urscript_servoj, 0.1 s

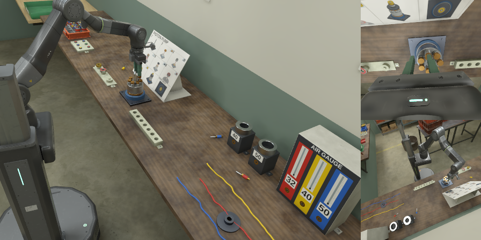R joints 64 53 55 0 72 15, 285 -603 141, 0 0 -100, -98 -21 0, 32. Torso joints 493. Base. Camera -1176 -236 911, 74 -33 -58, -35 -93 8
servoj([1.1090, 0.9192, 0.9675, -0.0056, 1.2520, 0.2559])
rq_move(180)
set_torso([0.493])
set_base([0.000, 0.000, 0.0000])

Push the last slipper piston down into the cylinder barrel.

servoj([1.1106, 0.9427, 0.9817, 0.0004, 1.2186, 0.2525])
set_base([0.000, 0.000, 0.0001])
